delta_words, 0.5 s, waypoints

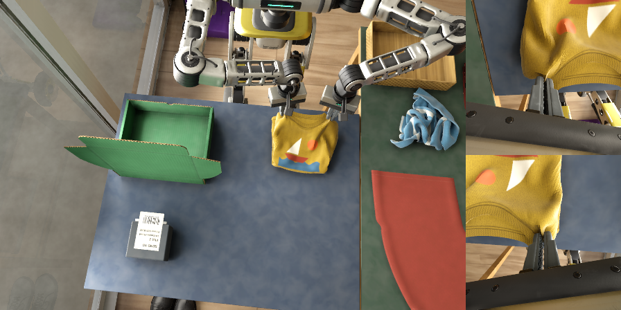R 168 1127 502, 3 99 -14, -98 0 -18, 4. L 325 1124 483, -4 99 -13, -93 1 36, 3. Base. Camera 1220, 0 96 29, 100 0 0

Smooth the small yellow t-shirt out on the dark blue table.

R up 17 near 8 tipaway 1 cw 2 open 2 L left 1 up 16 near 7 tipaway 1 ccw 2 close 3 B500500500
